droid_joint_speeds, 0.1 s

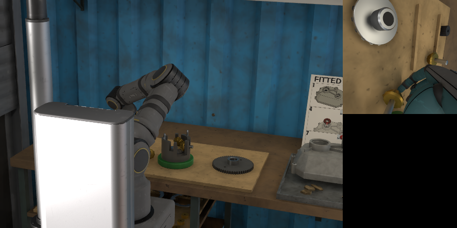R joints 19 54 62 96 96 -75 -146, 501 104 38, -18 -66 -73, 85 27 -45, 33, tips 13 8 104, 13 71 105, 6 36 62. Torso joints 535. Base. Camera -1179 -529 760, 90 30 -31, 32 -95 2

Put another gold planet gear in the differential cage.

[0.00, 0.00, 0.00, 0.00, 0.00, 0.00, 0.00, 0.64, -0.001, 0.044, 0.000, -0.001, -0.027, -0.001, 0.000, 0.000, 0.000, 0.000, 0.000, 0.000, 0.00]
